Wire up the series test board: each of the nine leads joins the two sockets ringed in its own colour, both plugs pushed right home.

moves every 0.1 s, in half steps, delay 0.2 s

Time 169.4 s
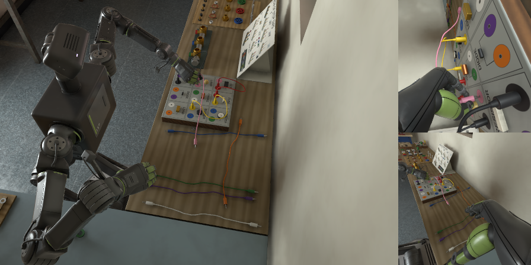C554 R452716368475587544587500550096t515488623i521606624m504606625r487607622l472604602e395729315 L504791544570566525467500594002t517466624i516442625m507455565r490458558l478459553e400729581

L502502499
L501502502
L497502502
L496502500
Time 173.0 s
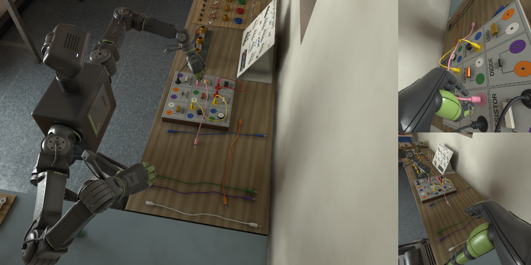C554 R453716368475587544587500550096t515488623i521606624m504606625r487607622l472604602e395729315 L506787545526596508467501594007t517469624i516438626m507456566r490458559l478459552e416728581

Lm499499503r500500502l501502503
Lr500500502l501502503
Lm500500502r500500502l501501503
hold
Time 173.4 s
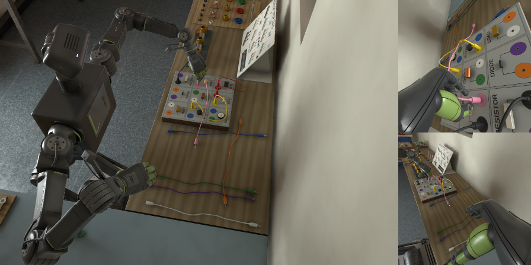C554 R452716368475587544587500550096t515488623i521606624m504606625r487607622l472604602e395729315 L506787545525597508467501594007t515469624i516437626m506456572r490459564l479461557e417728580

L499498498m500500502r500501501
L498498497m500500501l500499501
Lm500500501r500501501
hold
hold
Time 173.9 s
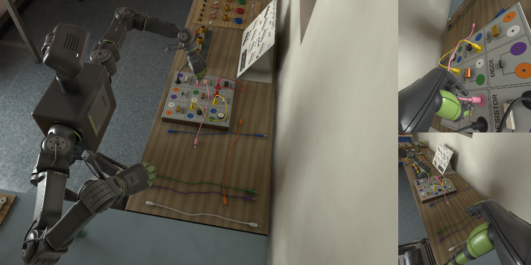C554 R453716368475587544587500550096t515488623i521606624m504606625r487607622l472604602e395729315 L506787545525597508467501594007t515469624i516437626m506456574r490459566l479461559e417728580

L498500501499500503500t500495500i500506500
L499502503499500506500
Lt500495500i500506500
L498500501t500498500i500504499
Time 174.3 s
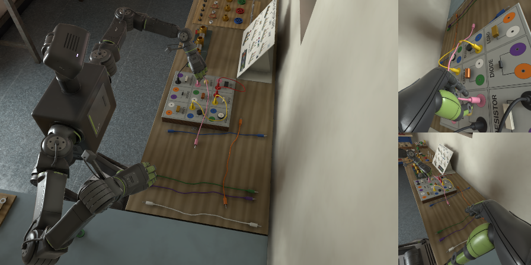C554 R452716368475587544587500550096t515488623i521606624m504606625r487607622l472604602e395729315 L505787545523597508467501594003t515466624i516440626m506456574r490460566l479461560e418728580

L497500499t501492498i502510497m500500499r500500498l500500499
L497502499t500498500i500501500m500501500r500500499l501500500
L498508501i500499500r500500501
L498512501m500500501r500500501
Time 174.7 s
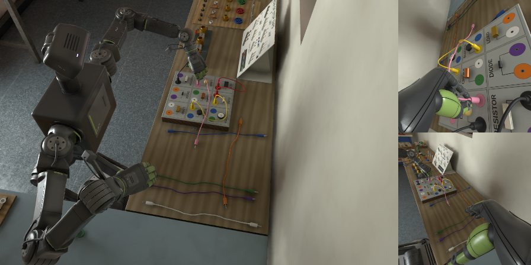C554 R453716368475587544587500550096t515488623i521606624m504606625r487607622l472604602e395729315 L505788545522597507467500594000t515463624i516445625m506456574r490460565l479461559e418728580

L498514501
L498516501t500498500
L497520502
L497522502
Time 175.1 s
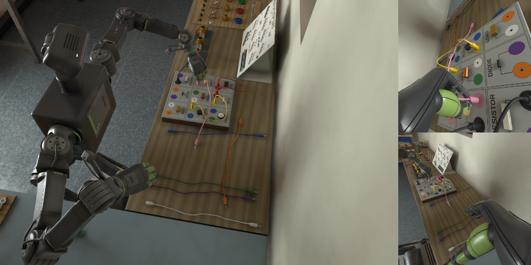C554 R452716367475587544587500550096t515488623i521606624m504606625r487607622l472604602e395729315 L506789545523597507467501594000t514463625i516444626m506456575r490460566l479461560e418728580

L497526502499500503500t502498499i500501500
L499526503
L498526504
L498528504i500501500
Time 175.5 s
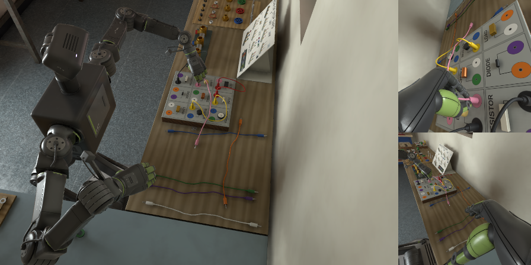C554 R452716367475587544587500550096t515488623i521606624m504606625r487607622l472604602e395729315 L505791545523597507467502594000t514463625i516444625m506456575r490460566l479461560e419728580

Lt503496499
L499528506
hold
Lt504497499i501506498
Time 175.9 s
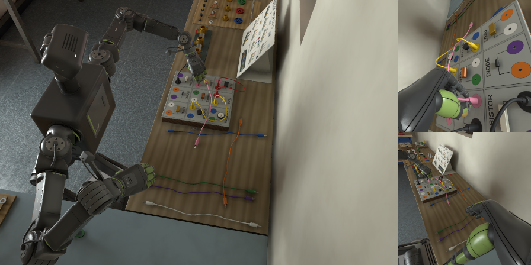C554 R452716367475587544587499550096t515488623i521606624m504606625r487607622l472604602e395729315 L505791545524597507467501594000t513463624i516441626m506456575r490460566l479461560e419728580

Lt501493498i502511497m500500499r500500499l500500499
Lt501488496i503515495m500500497r500500497l500500497
Lt501483494i503520493m500500497
Lt502481493i504522491m500500497r500500497l500500497
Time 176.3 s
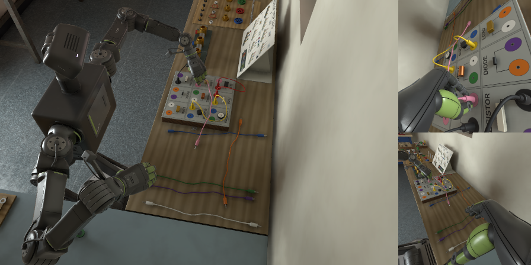C554 R452716367475587544587500550096t515488623i521606624m504606625r487607622l472604602e395729315 L505794545522597507467501594001t515465624i516441626m507456573r490460566l479461559e419728580

Lt502480493m500500497r500500497
Lt502481493m500500497r500500497l501499498
Li494509496m500500497r500500497l501499498
Li496502499m500500497l500499498
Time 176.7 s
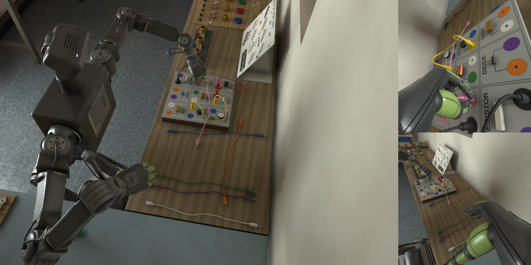C554 R452716368475587544587500550096t515488623i521606624m504606625r487607622l472604602e395729315 L505794546522597507466500594000t514460623i524457621m507456569r490460561l479461556e419728580

Lt504487495i496504498m500500497r500499497l500500498
Lt506488496m500500497l500500498
Lt507490497i500502499
Lt507492498i500499501m500499498r499499498l500499499
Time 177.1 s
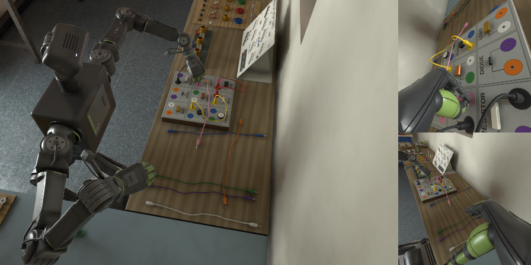C554 R452716368475587544587500550096t515488623i521606624m504606625r487607622l472604602e395729315 L503795546521597507467500594000t509459622i518457621m507456565r490459558l479460553e419728580

Lt507493498i499497501m500499500r499499499
L510494496t506500500i498489503m500501504r500500502l500500502
L511492495t506509501i497480504m500501509r500501507l500501503
L511490495t506512502i497476505m500499507r500501506l501502506
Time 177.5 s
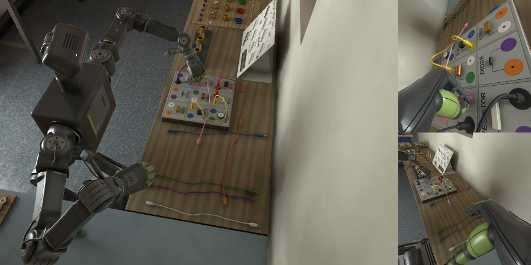C554 R452716368475587544587500550096t515488623i521606624m504606625r487607622l472604602e395729315 L503795546521597507467500594000t509461623i519458621m507455563r490458557l478459552e419728580

L507482493i496473506m500500506l500501504
L501470487i496471506m500501504r500500504l500500503
L497456483500496500500i495471505r500500504l500500502
L489446483498492508500i498489501r500500502
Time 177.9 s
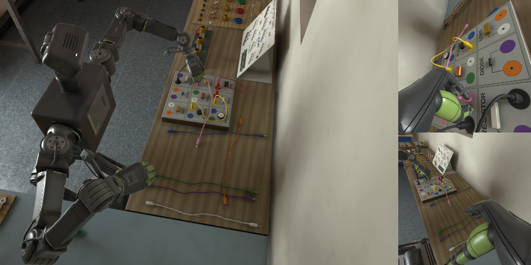C554 R452716368475587543587500550096t515488623i521606624m504606625r487607622l472604602e395729315 L502793546521597507467501594007t515472625i517445623m507456573r490459564l478461557e418728580

L488430484494486513500i500504500
L491414482494482516500i501509500
L496406474492480517500i501508500
L502412458490480518500
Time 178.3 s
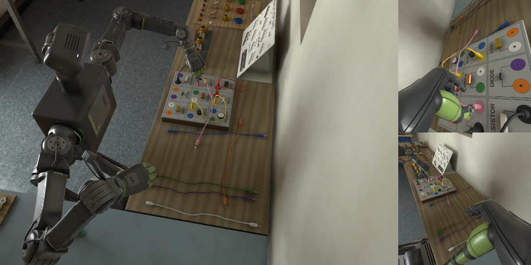C554 R453716367475586544587500550096t515488623i521606624m504606625r487607622l472604602e395729315 L501779542515599506460501591016t515473625i514427626m507457574r490460566l478461559e416728581

L508424441489478521500i500502499
L509444421488478519500
L511464408487478517500
L510480404487480517500
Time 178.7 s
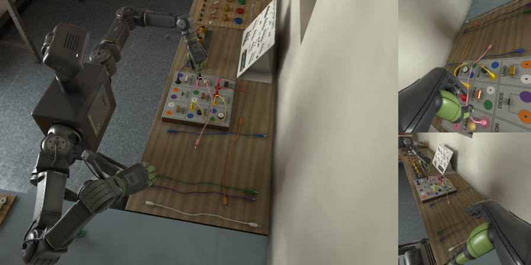C554 R453716368475587544587500550096t515488623i521606624m504606625r487607622l472604602e395729315 L502761528499600498444501583013t515473625i515434625m507457574r490460566l478461559e424726579

L510492399487478517500e554488480
Re506504501 L509500402486478516500e550488478
L507508403484478515500e547488477
L508520405484478515500e549496476
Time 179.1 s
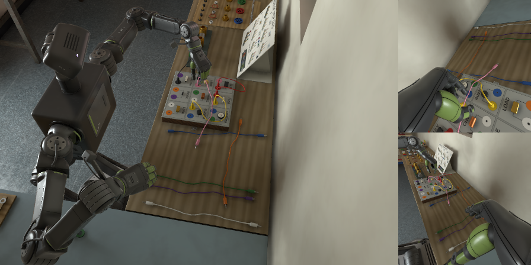C554 R453716367475587544587500550096t515488623i521606624m504606625r487607622l472604602e395729315 L504758509488599489433500574013t515473625i515434625m507457575r490460566l478461559e433724576

L508530408484478512500e546500476
L505544414482480513500
L502556421482480513500
L501566431481478512500
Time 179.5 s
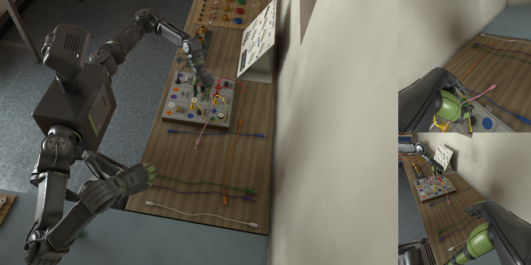C554 R453716367475587544587500550096t515488623i521606624m504606625r487607622l472604602e396730315 L506765485479594473421500561013t515473625i515434625m507457575r490460566l478461559e446723570

L500574441482478509500
L499578453482480509500
L498578463482482509500
L497572473485482507500
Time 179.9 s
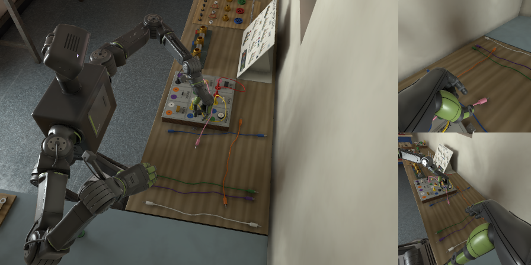C554 R453716367475587544587500550096t515488623i521606624m504606625r487607622l472604602e396730315 L507779472477588459413500549013t515473625i515434625m507457575r490460566l478461559e452727566

L498564482487484506500e513522487
L499552487489488505500
L497542492492490503500
L497532495494492502500
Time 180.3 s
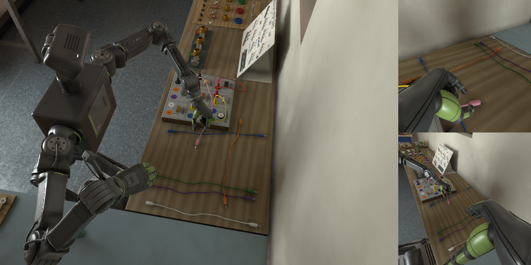C554 R453716367475586544587500550096t515488623i521606624m504606625r487607622l472604602e396730315 L507794466477582447408500539013t515473625i515434625m507457575r490460566l478461559e456733563

L498520497496494500500
L499508498497498499500
hold
hold
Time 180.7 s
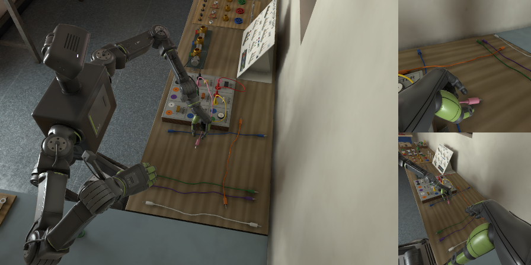C554 R453716367475586544587500550096t515488623i521606624m504606625r487607622l472604602e396730315 L507800464479579442406500534013t515473625i515434625m507457575r490460566l478461559e457738562

hold
hold
L498498504
hold
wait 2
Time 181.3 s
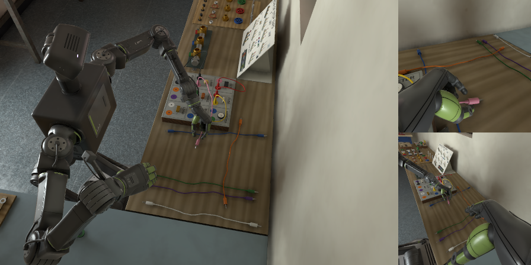C554 R453717367475586544587500550096t515488623i521606624m504606625r487607622l472604602e396730315 L507800464479579442406500534013t515473625i515434625m507457575r490460566l478461559e456738562

L495504492508502497500
L493512481515502493500
L493518478516502492500
L494518483516502492500
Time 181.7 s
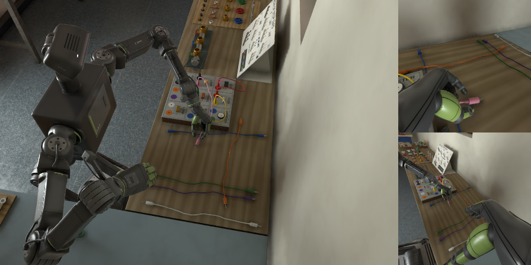C554 R453716367475586544587500550096t515488623i521606624m504606625r487607622l472604602e396730315 L506801464479580444406500535013t515473625i515434625m507457575r490460566l478461559e457738561

L495516489511502495500
L497512495
L497506499
hold
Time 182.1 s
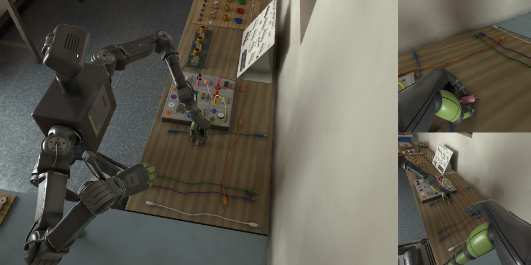C554 R453717367475586544587500550096t515488623i521606624m504606625r487607622l472604602e396730315 L506805460483587454407500536013t515473625i515434625m507457575r490460566l478461559e460742557

hold
hold
Lt500495499i500504500
L497502499
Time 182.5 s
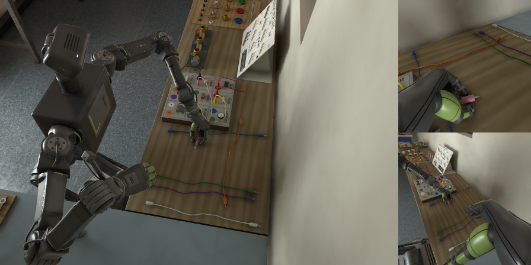C554 R453716367475587544587500550096t515488623i521606624m504606625r487607622l472604602e396730315 L505806460482587454407500536012t515473625i515434625m507457575r490460566l478461559e460742557

Lt500495500i501504500
Lt499496500i500504500
Lt499496500i500504500
Lt499495500i500504500
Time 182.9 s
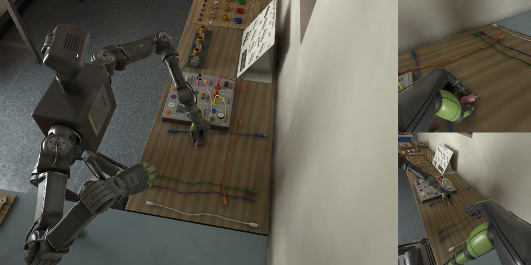C554 R453717367475586544587500550096t515488623i521606624m504606625r487607622l472604602e396730315 L505806460482587454407500536007t516469624i515437625m507457575r490460566l478461559e460742557

Lt499495500i500505500
Lt499498500i500501500
L498498501t500492498i501507498m500500499r500500499
L498494501t500487496i502511496m500500497r500500497l501500498
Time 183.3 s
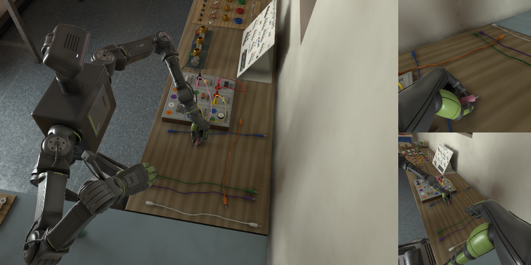C554 R453716367475586544587500550096t515488623i521606624m504606625r487607622l472604602e396730315 L505806460482587454407500536004t516467625i516441626m507457575r490460566l478461559e460742557

L500488500t500485495i502513495
L500482500499500498500t500489497i501509497m500500497r500500497l501500497
L498476501t500493498i501506498m500500497r500500497
L497474502m500500497r500500497l500500498
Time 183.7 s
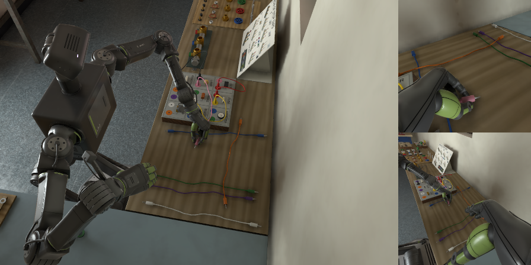C554 R453717367475586544587500550096t515488623i521606624m504606625r487607622l472604602e396730315 L505805460482587454407500536001t515466625i516442625m507457572r490460564l479461558e460742557

L499482503m500500497l500499498
Lr500499498
hold
hold
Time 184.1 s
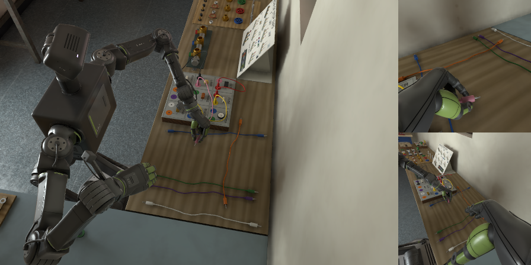C554 R453716367475586544587500550096t515488623i521606624m504606625r487607622l472604602e396730315 L505801460483587454407501536002t515466625i516441625m507456569r490460561l479460555e460740558

L499480503502502499500t501491498i501508498
L499458506505504497500t501490497i501509497m500499498r500499499l500500499
L500438507511508495500r500499498e506456501
L501424509516514492500i502510497m500499497l500499498
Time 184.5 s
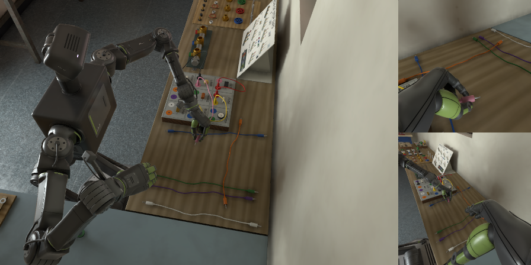C554 R453717367475586544587500550096t515488623i521606624m504606625r487607622l472604602e396730315 L506798460483588455407501537002t515466625i516441626m507456568r490459560l479460554e460739558

L505408511520518490500r500499498
L505402516523520488500t501488497i502511497
L506398529525520487500t502486496i502513496m500500499
L511402543524520485500t501488496i501511496m500500499r499499499l500500499
